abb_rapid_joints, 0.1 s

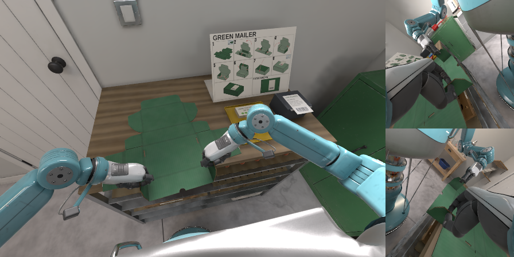R joints 28 45 -40 119 81 -72 -47, 331 -121 53, -1 10 -99, -9 99 10, 0, tips 18 38 106, 19 51 108, 6 45 63. L joints 20 46 -38 128 69 -67 -34, 310 109 54, 2 -12 -99, -9 99 -12, 0, tips 18 -38 106, 19 -51 108, 7 -45 63. Torso joints 357. Base. Camera 125 -15 546, 60 -12 -79, -20 -98 0
T_ROB_R: MoveAbsJ [28.3,44.6,-40.4,118.8,80.7,-71.9,-47.5], vmax, fine, tool0;
T_ROB_R: g_MoveTo 0.0;
T_ROB_R: Set_thumb [17.7,37.6,106.2];
T_ROB_R: Set_index [19.3,51.2,108.1];
T_ROB_R: Set_middle [6.5,44.6,63.3];
T_ROB_L: MoveAbsJ [19.9,45.6,-37.6,128.1,69.3,-66.6,-33.6], vmax, fine, tool0;
T_ROB_L: g_MoveTo 0.0;
T_ROB_L: Set_thumb [17.8,-37.5,106.1];
T_ROB_L: Set_index [19.3,-51.2,108.0];
T_ROB_L: Set_middle [6.6,-44.6,63.3];
Set_torso [357.2];
Set_base [0.0,0.0,0.0];

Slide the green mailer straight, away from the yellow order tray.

T_ROB_R: MoveAbsJ [25.1,45.9,-40.7,124.0,77.3,-69.8,-42.3], vmax, fine, tool0;
T_ROB_R: g_MoveTo 0.3;
T_ROB_R: Set_thumb [20.7,56.6,93.8];
T_ROB_R: Set_index [23.4,33.5,94.6];
T_ROB_R: Set_middle [6.5,44.6,63.2];
T_ROB_L: MoveAbsJ [18.9,47.8,-37.2,129.1,72.1,-66.6,-36.3], vmax, fine, tool0;
T_ROB_L: Set_thumb [20.7,-56.2,93.8];
T_ROB_L: Set_index [23.4,-33.3,93.8];
T_ROB_L: Set_middle [6.6,-44.6,63.2];
Set_base [0.0,-0.2,0.0];
